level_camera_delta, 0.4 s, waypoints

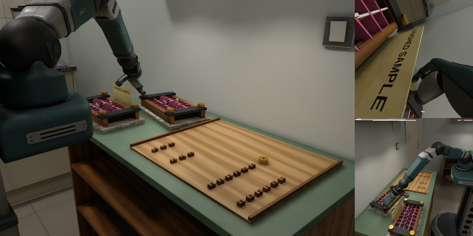R -158 356 1363, 46 85 25, -40 -5 91, 9, tips 15 30 124, 18 64 125, 7 43 67. Base. Camera 1254, 0 33 94, 100 1 0

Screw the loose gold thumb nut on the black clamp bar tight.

R499500501499504505491t504530487i502471488m500501496 B500500500
